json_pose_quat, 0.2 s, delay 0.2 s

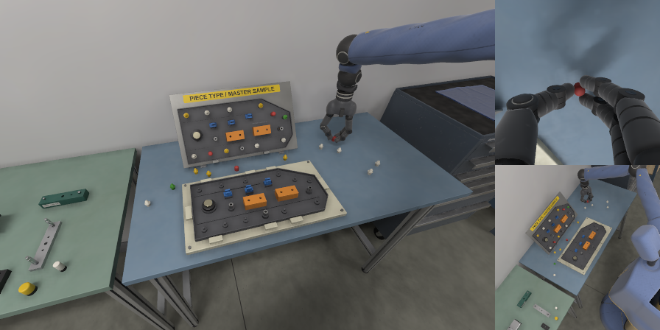R 907 -410 38, -2 -6 -100, -29 -95 6, 6, tips 0 -16 176, 15 12 178, -15 13 178. Head -2 43. Camera 140 -8 595, 73 -2 -69, -3 -100 0
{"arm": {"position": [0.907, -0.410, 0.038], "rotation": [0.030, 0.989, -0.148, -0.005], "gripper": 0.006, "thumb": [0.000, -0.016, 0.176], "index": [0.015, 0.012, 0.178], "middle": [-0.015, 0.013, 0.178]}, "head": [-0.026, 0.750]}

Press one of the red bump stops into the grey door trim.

{"arm": {"position": [0.906, -0.408, 0.049], "rotation": [0.029, 0.986, -0.163, -0.004], "gripper": 0.000, "thumb": [0.000, -0.011, 0.175], "index": [0.015, 0.009, 0.177], "middle": [-0.015, 0.010, 0.177]}}
